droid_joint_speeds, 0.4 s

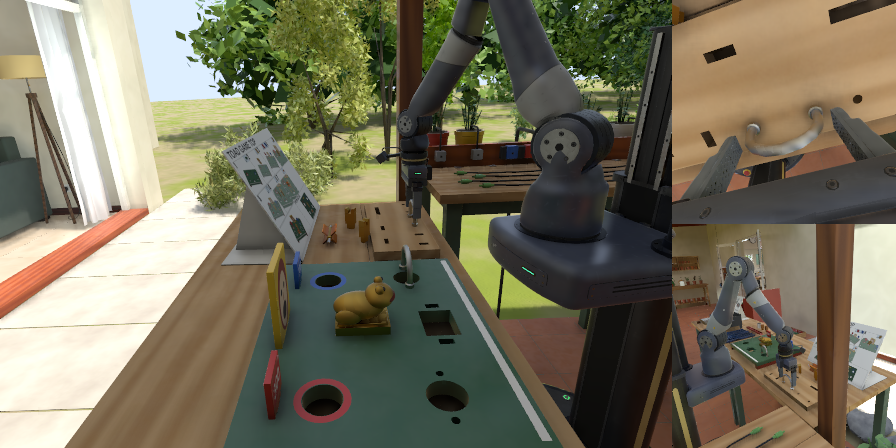R joints 56 36 108 1 36 -48, 265 -297 61, 0 1 -100, -14 -99 -1, 94. Torso joints 507. Base. Camera 599 677 393, -12 -93 -34, -99 14 -5

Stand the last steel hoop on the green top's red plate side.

[0.00, 0.10, 0.00, 0.00, -0.10, 0.00, 0.14, 0.000, 0.000, 0.000, 0.000]
